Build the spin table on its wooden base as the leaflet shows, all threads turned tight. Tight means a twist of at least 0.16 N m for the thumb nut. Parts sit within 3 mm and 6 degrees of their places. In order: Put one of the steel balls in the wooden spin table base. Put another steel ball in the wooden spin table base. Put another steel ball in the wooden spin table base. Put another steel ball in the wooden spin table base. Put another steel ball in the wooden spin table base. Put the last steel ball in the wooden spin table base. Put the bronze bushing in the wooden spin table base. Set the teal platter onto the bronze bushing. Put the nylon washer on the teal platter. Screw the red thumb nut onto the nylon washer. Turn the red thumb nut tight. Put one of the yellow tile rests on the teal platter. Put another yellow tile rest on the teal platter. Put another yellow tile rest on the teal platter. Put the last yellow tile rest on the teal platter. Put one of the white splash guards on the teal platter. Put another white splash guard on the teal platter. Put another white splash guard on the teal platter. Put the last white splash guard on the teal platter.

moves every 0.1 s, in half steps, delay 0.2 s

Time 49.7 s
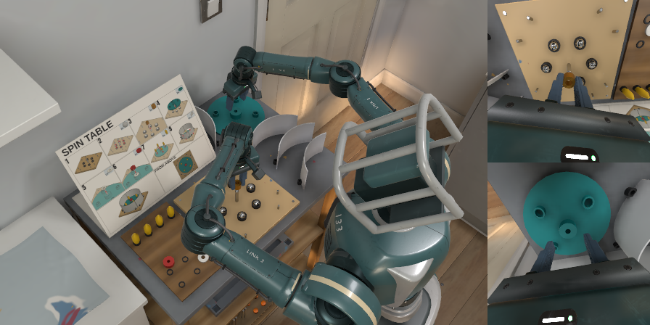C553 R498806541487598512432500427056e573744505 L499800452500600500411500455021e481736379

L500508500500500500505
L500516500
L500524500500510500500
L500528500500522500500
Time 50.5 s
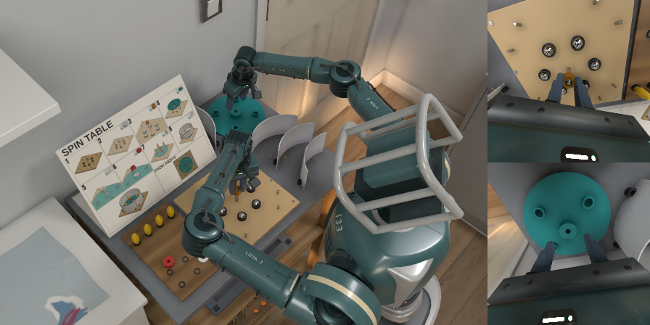C553 R498806541487598512432500427056e573744505 L499808452500600500405500470022e480740380

L499536498500528500500
L500528500500526500500
L500518500500514500500
hold
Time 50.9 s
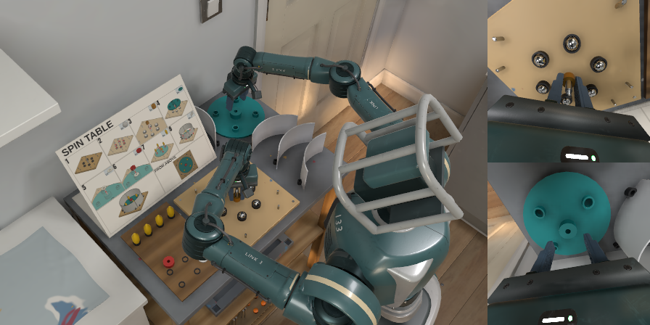C553 R498806541487598512432500427056e573744505 L499817451500600500400500491022e480744380

hold
L500500500500500500511
hold
hold
hold
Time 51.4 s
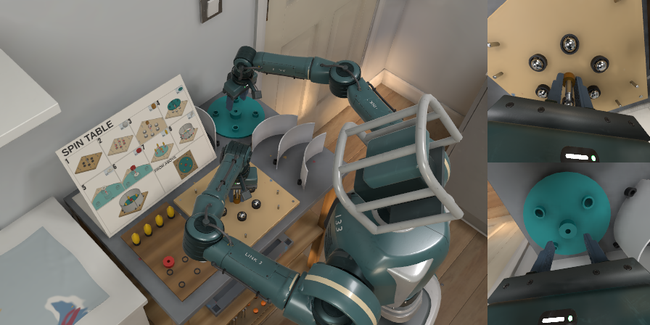C553 R498806541487598512432500427056e573744505 L499818451500600500400500494022e480746381

L500496500
L500476500
L498450497500500500508
L490428485500494500500
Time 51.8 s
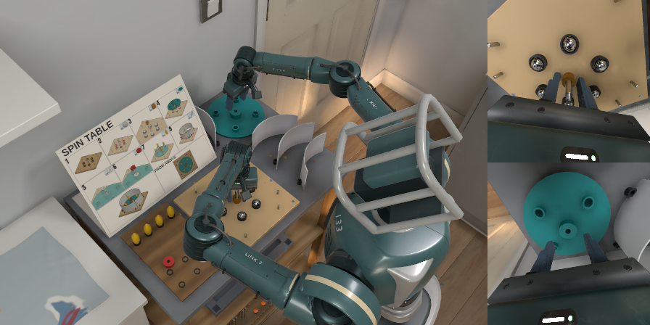C553 R498806541487598512431500427056e573744505 L499818451500600500400500494033e480746381

L482418471500486500500e485452465
L467440450500476500500e477458444
L456468433500466500500e471474426
L451490425499462498500e471490424
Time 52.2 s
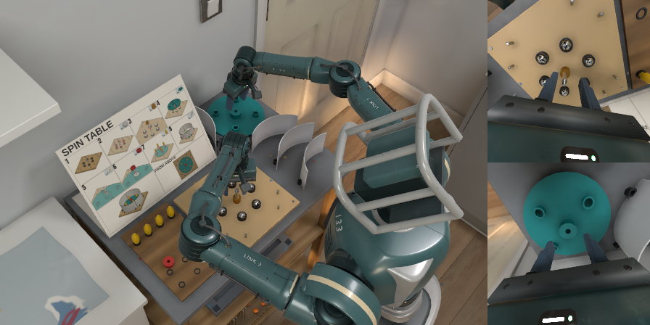C553 R498806541487599512432500427056e573744505 L497804448500600500401500489041e478738376

L449498426499464498500e476494423
L450500423500464500500
L451500425498462501500
L451500425498462501500
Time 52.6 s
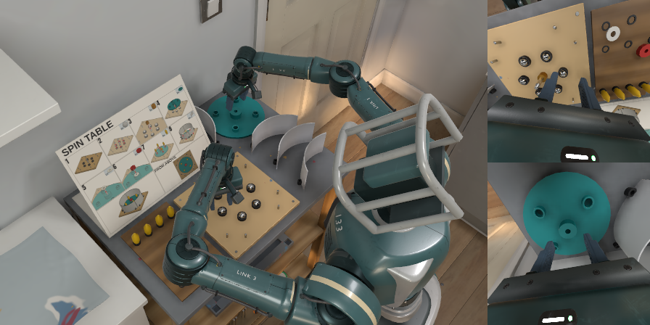C553 R498806541487598512432500427056e573744505 L486800432501600501407501463041e472734359

L451500425500464500500
L450500423500464500500e499498423
L451500425500464500500
L452502426500464500500
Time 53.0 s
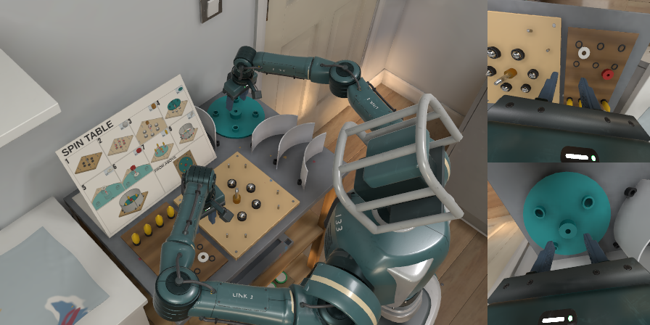C553 R498806541487599512432500427056e573744505 L475800415500600501422501438041e470735341

R500502500 L449504426497464499500
R499514498 L454520430497466499500
R497528499 L460538440500470500500
R497530499 L477544463500482500500e506512472
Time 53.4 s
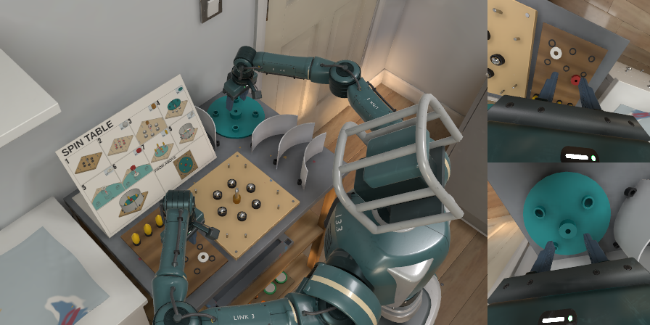C553 R498806541487598512432500427056e573744505 L464800398501600500442501419041e471736324

R499526498 L490538485500492500500
R500514500 L496520498
L499508498
hold
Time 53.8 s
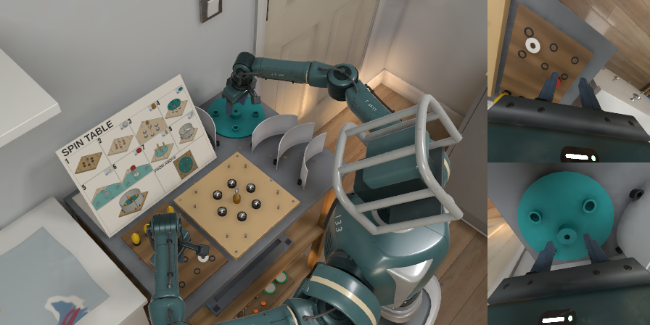C553 R497812540487599512432500427056e572747504 L459808389501600500455501411041e472739317

L501500502
R500504500
R501516502
R504528502
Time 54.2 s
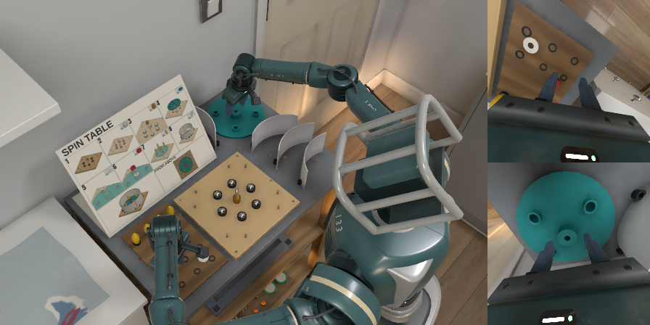C553 R497812540487598512431500427056e572747504 L459809389501600500455501411041e472739317

R504530502
R501526502
R500514500
R499504498
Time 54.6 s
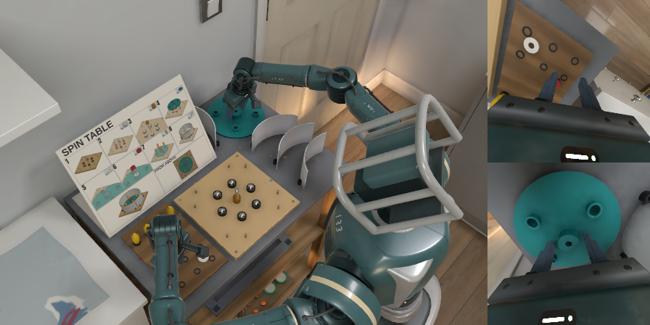C553 R498817541487599512431500427056e572749504 L459809389501600500455501411041e472739317

hold
R500500500500500500460
R500500500500500500460
R500500500500500500460
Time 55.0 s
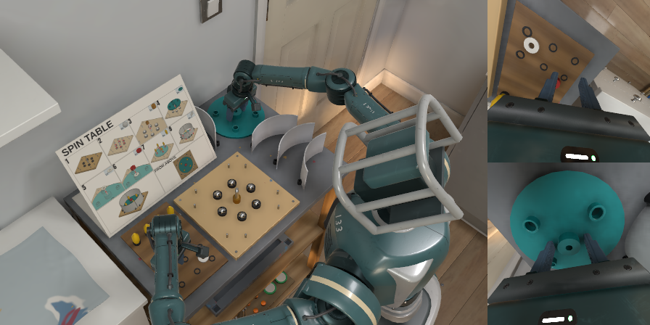C553 R498819541487598512431500427056e572750504 L459809389501600500455501411041e472739317

R500500500500500500460
R500500500500500500490
R500500500500500500490
R500496500500500500490
R500476500
R500448500
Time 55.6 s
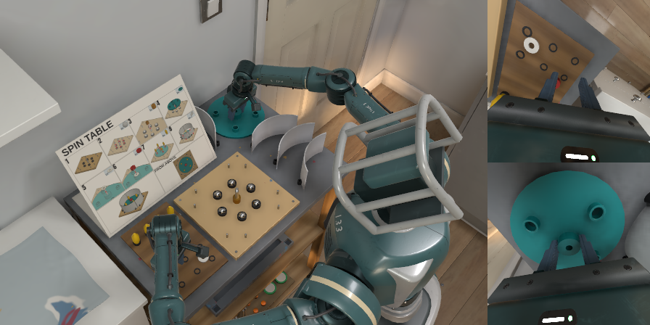C553 R498819541487598512431500427040e572750504 L459809389501600500455501411041e472739317

R500418500
R501402494e511446503
R505402474
R511416450500498500500
